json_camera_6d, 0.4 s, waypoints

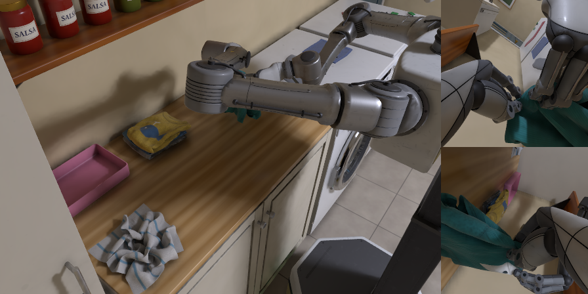R 89 -240 1356, -69 -15 70, -67 50 -55, 0, tips 18 48 132, 19 65 136, 5 61 135, -11 57 131. L 45 -283 1363, -7 35 93, -56 76 -33, 0, tips 19 -50 132, 28 -63 136, 5 -61 136, -12 -55 132. Base. Camera 915, 0 -75 -67
{"right": {"position": [0.089, -0.240, 1.356], "rotation": [0.270, 0.853, 0.447, -0.666, 0.501, -0.552], "gripper": 0.000, "thumb": [0.018, 0.048, 0.132], "index": [0.019, 0.065, 0.136], "middle": [0.005, 0.061, 0.135], "ring": [-0.011, 0.057, 0.131]}, "left": {"position": [0.045, -0.283, 1.363], "rotation": [0.822, 0.550, -0.145, -0.565, 0.758, -0.326], "gripper": 0.000, "thumb": [0.019, -0.050, 0.132], "index": [0.028, -0.063, 0.136], "middle": [0.005, -0.061, 0.136], "ring": [-0.012, -0.055, 0.132]}, "base": [0.000, 0.000, 0.000]}

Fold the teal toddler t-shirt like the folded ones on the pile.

{"right": {"position": [0.078, -0.229, 1.367], "rotation": [0.159, 0.828, 0.538, -0.713, 0.473, -0.517], "gripper": 0.000, "thumb": [0.018, 0.053, 0.130], "index": [0.023, 0.053, 0.132], "middle": [0.006, 0.059, 0.134], "ring": [-0.011, 0.061, 0.131]}, "left": {"position": [0.045, -0.284, 1.363], "rotation": [0.822, 0.551, -0.144, -0.565, 0.758, -0.326], "gripper": 0.000, "thumb": [0.022, -0.079, 0.115], "index": [0.021, -0.040, 0.125], "middle": [0.005, -0.048, 0.130], "ring": [-0.012, -0.055, 0.132]}, "base": [0.000, 0.000, 0.000]}
